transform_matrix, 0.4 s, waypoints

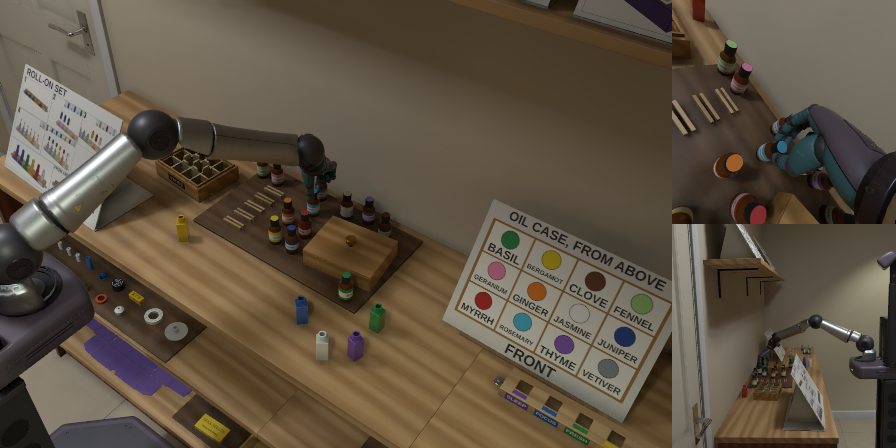R 747 -195 85, 0 0 -100, 91 41 0, 16, tips 15 28 125, 24 60 126, 6 60 126, -10 40 66, -21 39 59. Base. Camera -330 -1042 1207, 60 43 -67, 59 -80 2
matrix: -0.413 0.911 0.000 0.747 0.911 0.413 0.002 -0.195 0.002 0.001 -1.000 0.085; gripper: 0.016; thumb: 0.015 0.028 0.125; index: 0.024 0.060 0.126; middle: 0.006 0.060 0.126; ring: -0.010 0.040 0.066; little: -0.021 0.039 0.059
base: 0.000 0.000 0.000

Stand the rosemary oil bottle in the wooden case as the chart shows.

matrix: -0.419 0.908 0.001 0.747 0.908 0.419 -0.003 -0.195 -0.003 0.000 -1.000 0.090; gripper: 0.001; thumb: 0.017 0.047 0.119; index: 0.023 0.053 0.123; middle: 0.006 0.053 0.122; ring: -0.010 0.040 0.061; little: -0.020 0.039 0.056
